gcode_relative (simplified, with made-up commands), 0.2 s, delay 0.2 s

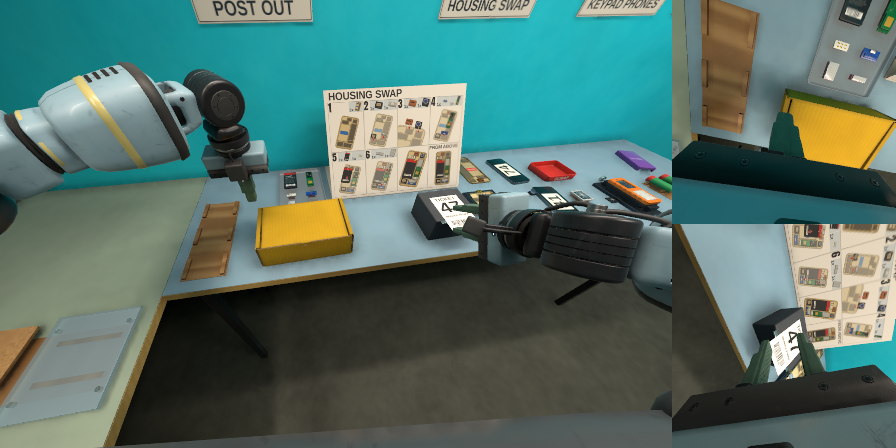R 518 -278 931, 79 11 -60, 60 7 80, 36. L 620 170 929, 6 1 -100, 14 -99 0, 0. Base. Head -3 47. Camera 210 -4 1261, 68 -4 -73, -5 -100 0

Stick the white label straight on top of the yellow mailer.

T1 G91 G1 X0.3 Y-16.1 Z-14.1 A0.6 B-5.3 C-0.1 S35.7
T2 G91 G1 X0.0 Y0.0 Z0.0 A0.0 B0.0 C0.0 S2.9
